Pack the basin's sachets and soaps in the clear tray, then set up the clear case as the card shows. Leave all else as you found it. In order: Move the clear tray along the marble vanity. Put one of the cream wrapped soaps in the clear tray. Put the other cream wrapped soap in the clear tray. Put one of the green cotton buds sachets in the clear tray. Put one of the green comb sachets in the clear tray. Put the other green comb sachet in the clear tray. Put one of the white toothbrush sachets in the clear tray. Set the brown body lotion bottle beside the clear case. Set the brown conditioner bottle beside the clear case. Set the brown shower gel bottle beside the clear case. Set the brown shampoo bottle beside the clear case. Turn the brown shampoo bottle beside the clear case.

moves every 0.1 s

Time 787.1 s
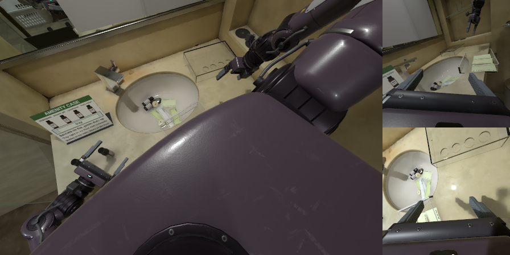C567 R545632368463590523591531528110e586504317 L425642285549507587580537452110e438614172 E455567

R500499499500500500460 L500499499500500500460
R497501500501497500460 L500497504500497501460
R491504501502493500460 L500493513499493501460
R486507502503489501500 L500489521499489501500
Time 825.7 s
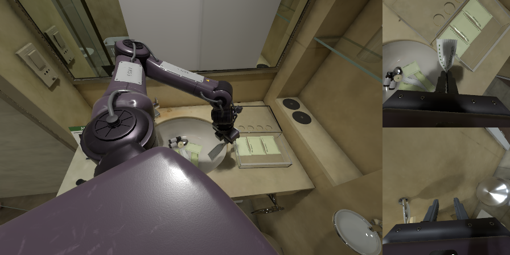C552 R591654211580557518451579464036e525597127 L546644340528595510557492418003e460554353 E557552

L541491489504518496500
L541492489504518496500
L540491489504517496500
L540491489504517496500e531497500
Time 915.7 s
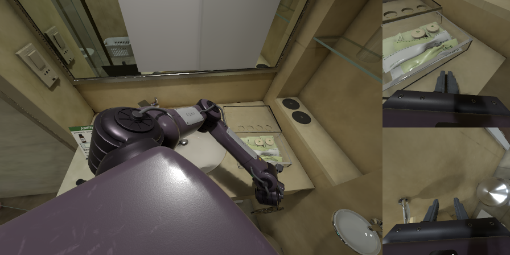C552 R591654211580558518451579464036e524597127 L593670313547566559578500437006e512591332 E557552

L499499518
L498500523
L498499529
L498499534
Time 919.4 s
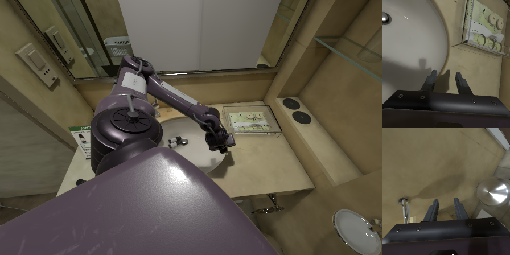C552 R591654211580558518451579464036e525597127 L543659341536588532591459510045e457564352 E557552

L466496491488486498500
L466496491488486499500
L465496491488486500500
L466496491488486500500
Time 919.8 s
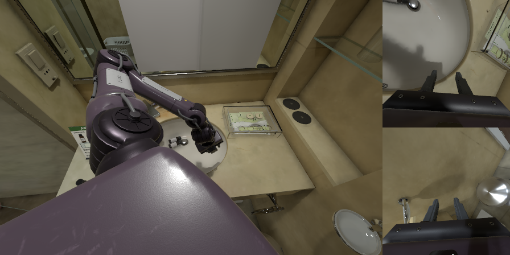C552 R591654211580557518451579464036e525597127 L528657337532592522585462537045e444558348 E557552

L466496492489485500500
L466496492489485500500
L466496491489485501500
L466495491489485502500
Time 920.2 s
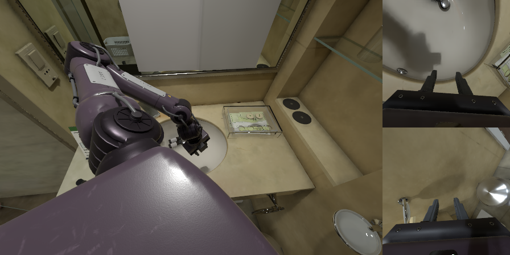C552 R591654211580557518451579464036e525597127 L513655334527596513573471562045e432551341 E557552

L466495491489485502500e475485480
L465496491490485502500
L466496491490485502500
L465496491490484503500
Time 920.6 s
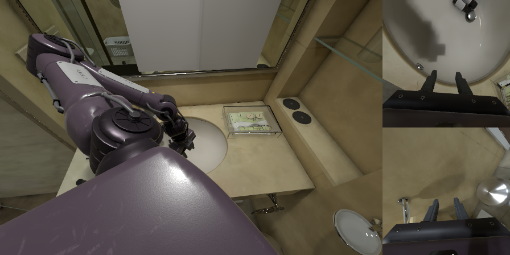C552 R591654211580557518451579464036e525597127 L497653331522598503556485581045e422543332 E557552

L468495491491485503500
L481497494494491502500
L494499498
hold
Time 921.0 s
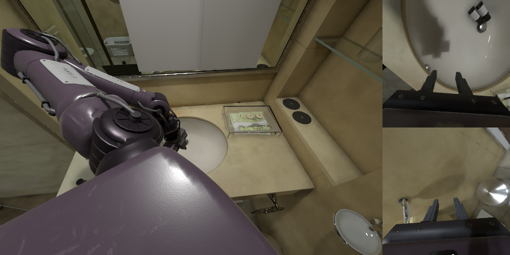C552 R591654211580557518451579464036e525597127 L491652329519598499547492588045e418539326 E557552

hold
hold
hold
L485498495496494502500
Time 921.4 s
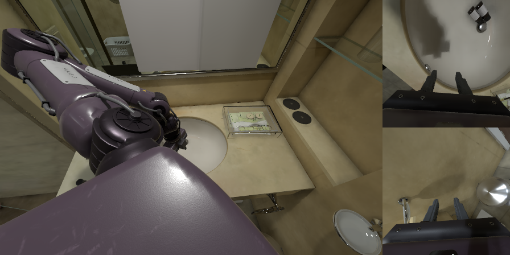C552 R591654211580558518451579464036e525597127 L490652329519598498546493589045e418539326 E557552

L470496492492487504500e487490480
L465494491491484505500
L465495491492484505500
L465495491492484505500
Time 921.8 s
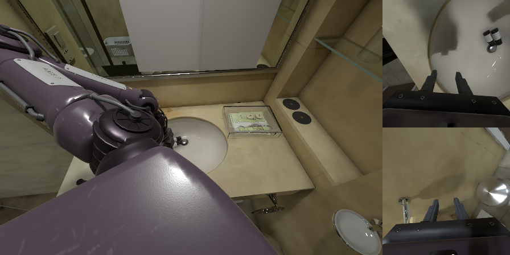C552 R591654211580557518451579464036e526597127 L474651325513598489523508597045e413534317 E557552

L466495491491484506500
L466495491492484507500e495490483
L466495491492484507500e495491483
L466495492492485507500e497491486
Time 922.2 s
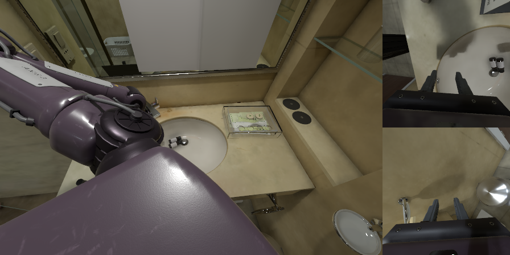C552 R591654211580557518451579464036e525597127 L459649321508597479497522598045e410528309 E557552

L466495492493485508500
L466495491493485508500
L466495491493485508500
L466494491493485509500
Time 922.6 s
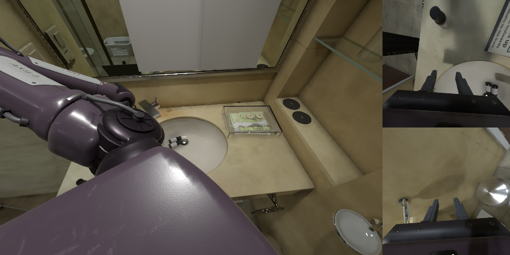C552 R591654211580557518451579464036e526597127 L443646318502595469471530591045e410524304 E557552

L466494492494485510500e500495494
L466495492494485510500
L466495491494485510500
L466494491495486511500
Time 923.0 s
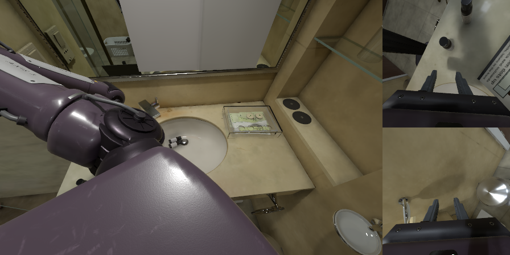C552 R591654211580557518451579464036e526597127 L428644314496592460446532578045e411521302 E557552

L466494492495486511500
L466495492495486511500
L467496491495486512500e500501503
L467497492496486512500
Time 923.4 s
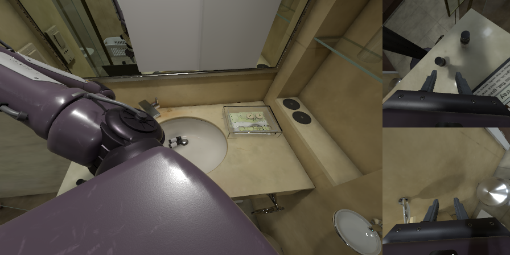C552 R591654211580557518451579464036e526597127 L413642311490587452426526562045e411520303 E557552

L467500492496487512500
L469505492496487513500
L472510493496487513500
L474515494497488513500
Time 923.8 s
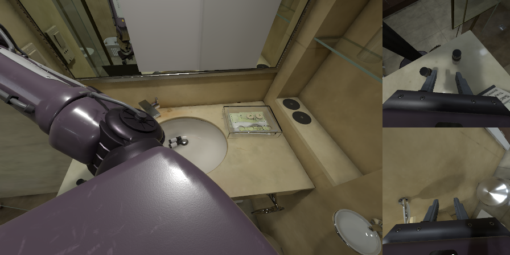C552 R591654211580557518451579464036e526597127 L399646308485581444411513543045e412524309 E557552

L477518494497489513500
L481516495498491511500
L486512496499493509500
L493506498499496505500
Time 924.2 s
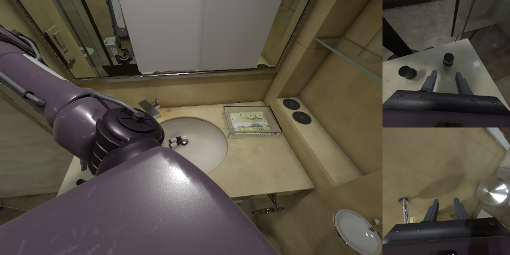C552 R591654211580557518451579464036e526597127 L391652306480577439405500531045e413532316 E557552

L498501499
hold
hold
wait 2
L502499500
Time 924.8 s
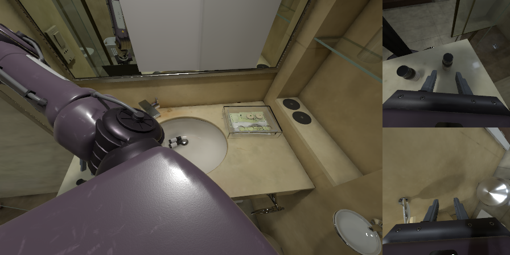C552 R591654211580557518451579464036e526597127 L391653306480576439405500531045e413532317 E557552

hold
hold
L501500499
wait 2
L508490499500504500500e498494493
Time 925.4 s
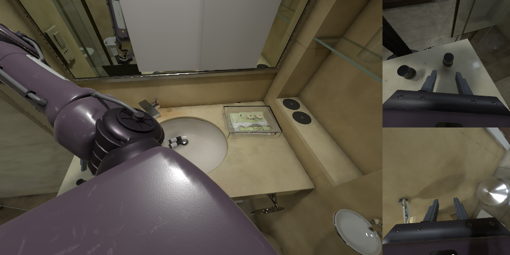C552 R591654211580557518451579464036e526597127 L392652306480576439405500532045e413532317 E557552

L516482499500508500500
L523479499501511500500
L531481499500513500500e506483499
L538489499500515500500e510490510
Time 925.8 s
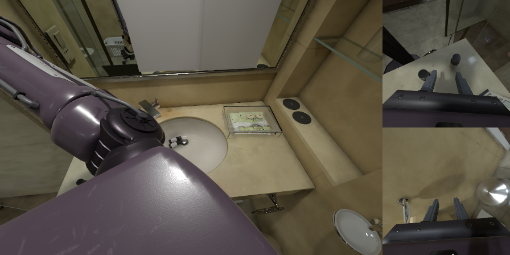C552 R591654211580557518451579464036e526597127 L403644306469577444413500549045e414525314 E557552

L542499500500516500500
L540508500500515500500
L535515500500514500500
L528519500500512500500
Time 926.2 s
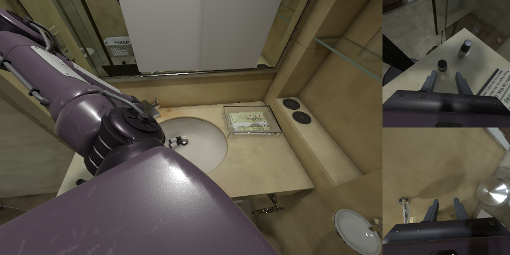C552 R591654211580557518451579464036e525597127 L420649306457577453426500567045e417530322 E557552

L520518499500509500500
L511510499500505500500
hold
hold
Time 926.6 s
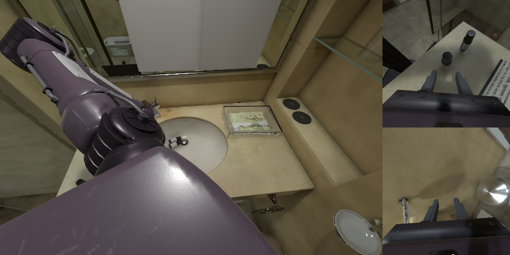C552 R591654211580558518451579463036e525597127 L424652306454577456431500572045e420536329 E557552

hold
hold
L500500499
L498502497
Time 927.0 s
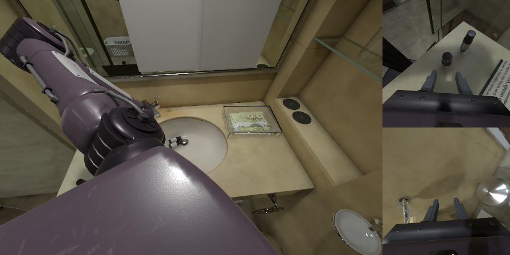C552 R591654211580557518451579464036e525597127 L423653306454577456431500572045e421536329 E557552

L494507493
L490511489
L488513487
L487514487
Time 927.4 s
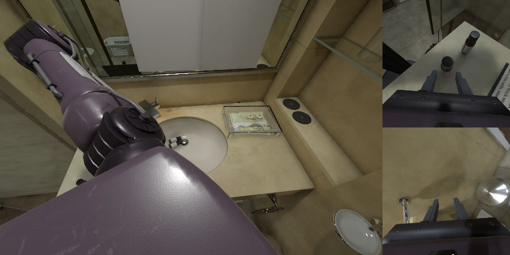C552 R591654211580557518451579464036e526597127 L419658301454577456431500572045e422537330 E557552

L487514487500500500500
L490512488
L492510491
L495506494
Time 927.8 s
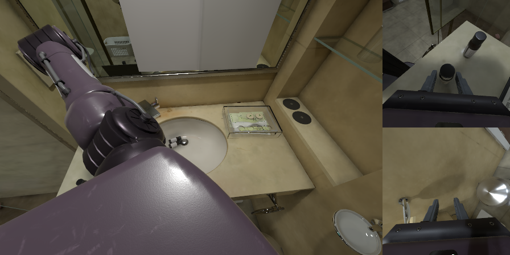C552 R591654211580557518451579464036e526597127 L414663297454577455431500572045e424540333 E557552

hold
hold
L500499499500500500479
hold
hold
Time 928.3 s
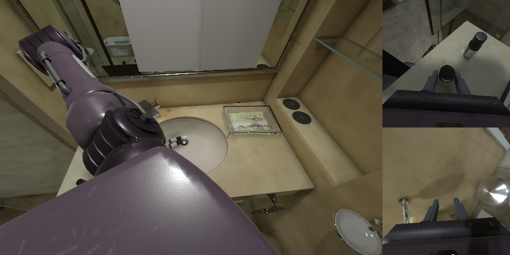C552 R591654211580557518451579464036e526597127 L414664297454577455431500572033e424540333 E557552

hold
hold
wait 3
L502492501500501500500
L503483503500502499500e490486487
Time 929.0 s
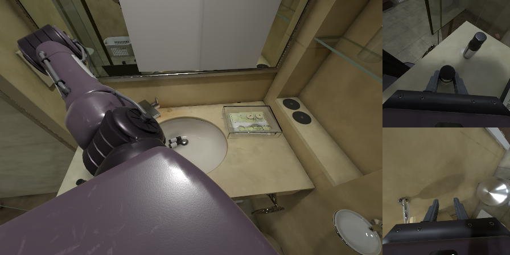C552 R591654211580557518451579464036e526597127 L414662297454577456431500572031e423539333 E557552

L504478507500505497500e488482482
L506477511499508496500e492484484
L510478518499512495500e495485487
L513480523499515494500e495487488
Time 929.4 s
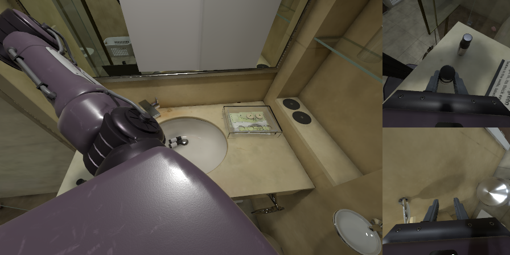C552 R591654211580557518451579464036e526597127 L417653303453579461441505580031e419531325 E557552

L514481525499516493500
L514482525499517493500
L514483525499517493500
L515484525499517493500
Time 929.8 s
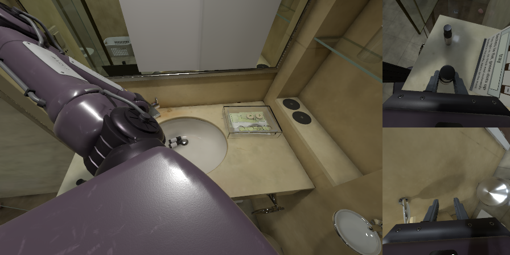C552 R591654211580557518451579464036e526597127 L423646313453583470461511591031e417526320 E557552

L516486526499517493500e502490496
L517489527499517493500e505491500
L519494528499516493500
L520497528499516492500
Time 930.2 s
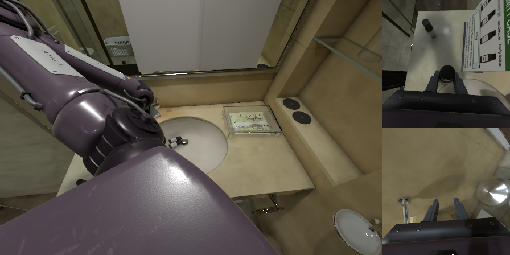C552 R591654211580557518451579464036e525597127 L431640327457588481491516598031e418522320 E557552

L520498528499517492500
L521499527499517493500
L523499527499517493500
L524499527499517492500
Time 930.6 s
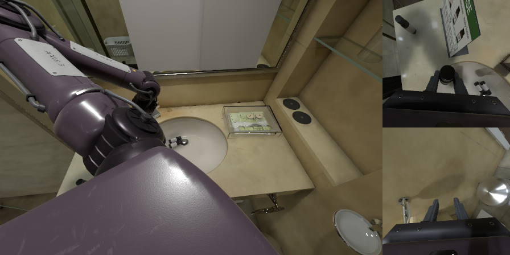C552 R591654211580557518451579464036e526597127 L440639340464593490519518597031e419524322 E557552

L524500525499516492500
L524500524499516493500
L526499524499517493500e500510507
L527499523499517492500
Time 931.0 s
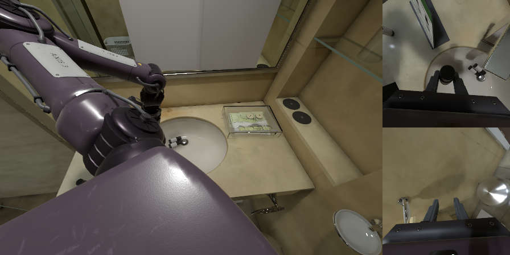C552 R591654211580558518451579463036e525597127 L451640351473596496545516588031e420528325 E557552

L528499521499516492500
L528499520499516492500
L529499518499517493500
L530499517500517493500
